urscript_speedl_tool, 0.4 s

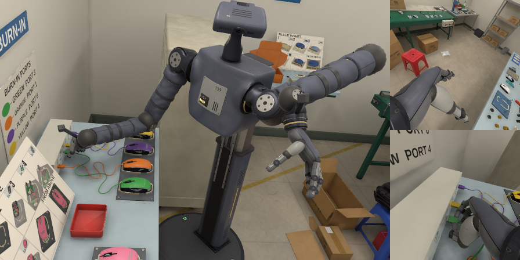R -424 961 1215, -47 88 -2, -5 0 100, 4, tips 17 33 106, 18 60 108, 7 44 65, -9 40 58, -21 40 52. L 318 526 658, -46 66 -59, -88 -24 42, 96, tips 15 12 123, 21 -106 124, 4 -106 125, -13 -107 122, -28 -104 102. Base. Camera 991, 7 53 85, 99 -14 0

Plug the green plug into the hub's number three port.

speedl(in_tool([0.018, 0.002, 0.009, -0.04, 0.02, 0.07]), a=5) # right
rq_move(255) # right
set_thumb([0.000, 0.000, 0.000]) # right
set_index([0.000, 0.000, 0.000]) # right
set_middle([0.000, 0.003, -0.004]) # right
set_ring([-0.002, 0.004, -0.003]) # right
set_little([0.000, 0.000, 0.000]) # right
speedl(in_tool([0.000, 0.000, 0.000, 0.00, 0.00, 0.00]), a=5) # left
rq_move(0) # left
set_thumb([0.000, 0.000, 0.000]) # left
set_index([0.000, 0.000, 0.000]) # left
set_middle([0.000, 0.000, 0.000]) # left
set_ring([0.000, 0.000, 0.000]) # left
set_little([0.000, 0.000, 0.000]) # left
set_base([0.000, 0.000, 0.000])
